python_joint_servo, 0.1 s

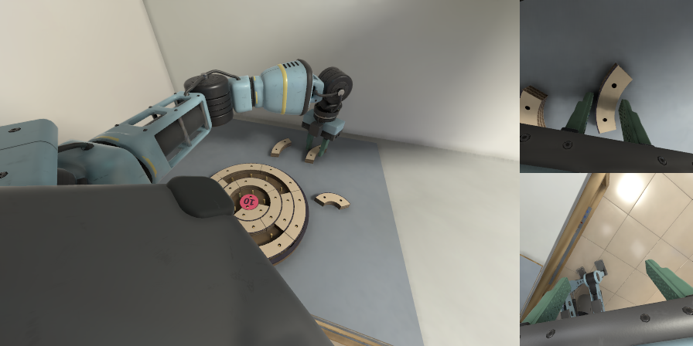R joints 152 74 -90 129 -68 104 -112, 376 -327 181, 0 0 -100, -17 -99 0, 110. L joints 122 41 -85 72 -94 91 38, 638 313 33, 1 0 -100, 12 -99 1, 39. Torso joints 271. Base. Head 52 47. Camera 204 63 411, 42 54 -73, 79 -62 0
right.servo_j([2.646, 1.285, -1.572, 2.249, -1.188, 1.823, -1.960])
right.gripper.move(0.110)
left.servo_j([2.125, 0.710, -1.477, 1.253, -1.633, 1.597, 0.662])
left.gripper.move(0.039)
torso.move(0.271)
base.move(0.000, 0.000, 0.000)
head.move(0.908, 0.819)

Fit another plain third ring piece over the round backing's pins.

left.servo_j([2.123, 0.709, -1.477, 1.253, -1.634, 1.595, 0.662])
left.gripper.move(0.024)
